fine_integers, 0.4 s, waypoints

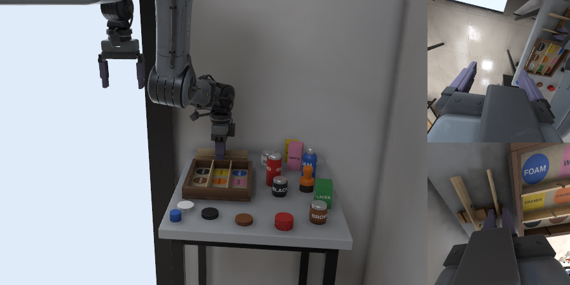R 421 -292 28, 0 0 -100, -100 3 0, 17. L 320 -21 288, 0 0 -100, 0 -100 0, 94. Base. Camera -831 -408 555, 93 10 -35, 11 -99 0
42136,-29194,2824,-21845,22557,37,1688,31975,-2120,28788,-31410,-5,6,9400,0,0,0

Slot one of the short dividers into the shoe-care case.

42128,-29199,2838,-21845,22555,35,0,31961,-2131,28787,-31411,-5,5,9400,-3,16,1
